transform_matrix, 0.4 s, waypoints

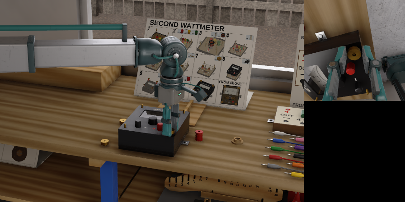R 913 371 85, 0 -1 -100, -30 -96 1, 29. Base. Camera 1167 -916 702, -22 90 -38, 97 24 1
matrix: 0.955 -0.296 -0.001 0.913 -0.296 -0.955 -0.006 0.371 0.001 0.006 -1.000 0.085; gripper: 0.029
base: 0.000 0.000 0.000

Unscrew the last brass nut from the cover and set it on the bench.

matrix: 0.442 -0.897 0.001 0.913 -0.897 -0.442 -0.004 0.371 0.004 0.001 -1.000 0.085; gripper: 0.013
